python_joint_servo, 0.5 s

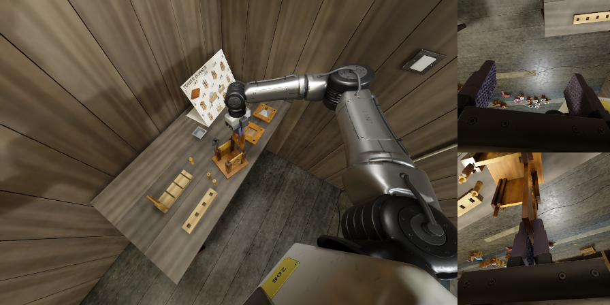R joints 83 57 -100 100 93 -84 46, 479 -330 1087, -22 2 -98, -5 -100 -1, 5. L joints 160 68 -127 114 124 -108 44, 352 380 1466, 0 0 -100, 0 -100 0, 94. Torso joints 517. Base. Head -40 63. Camera 208 -41 1647, 35 -29 -89, -65 -76 0
right.servo_j([1.449, 0.988, -1.741, 1.739, 1.621, -1.462, 0.794])
right.gripper.move(0.005)
left.servo_j([2.794, 1.185, -2.211, 1.996, 2.158, -1.881, 0.762])
left.gripper.move(0.094)
torso.move(0.517)
base.move(0.000, 0.000, 0.000)
head.move(-0.701, 1.098)

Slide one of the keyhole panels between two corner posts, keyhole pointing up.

right.servo_j([1.425, 0.981, -1.745, 1.729, 1.605, -1.440, 0.791])
right.gripper.move(0.000)
head.move(-0.700, 1.098)
